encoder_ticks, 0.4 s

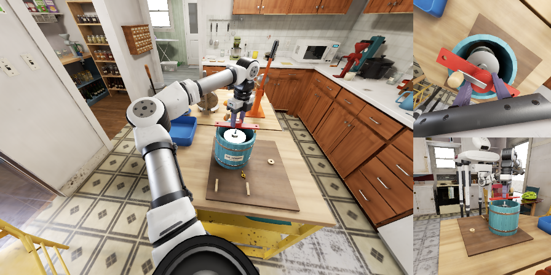R joints -30 109 83 86 72 98 85, 768 -145 239, 1 0 -100, 60 -80 0, 43. Torso joints 688. Base. Camera 255 -1 598, 75 -1 -66, -1 -100 0
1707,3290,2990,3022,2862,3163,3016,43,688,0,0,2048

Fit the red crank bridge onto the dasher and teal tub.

1707,3288,2992,3027,2865,3160,3012,33,688,0,0,2048
